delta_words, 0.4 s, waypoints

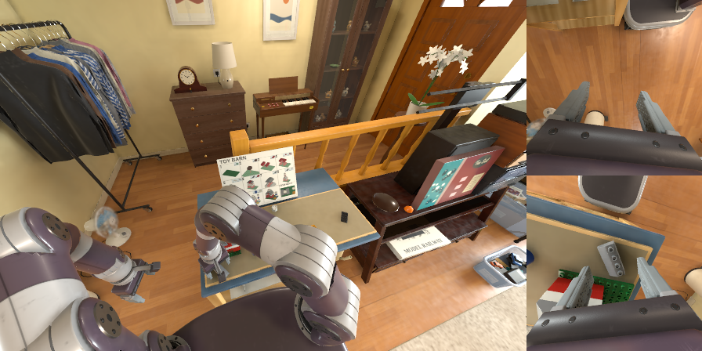R -180 757 258, -1 100 0, -73 -1 -68, 71. L -423 721 184, 0 100 0, 3 0 -100, 76. Base. Camera 821, 0 69 73, 100 0 0

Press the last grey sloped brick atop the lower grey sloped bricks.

R right 2 away 1 ccw 31 L right 0 B500500500
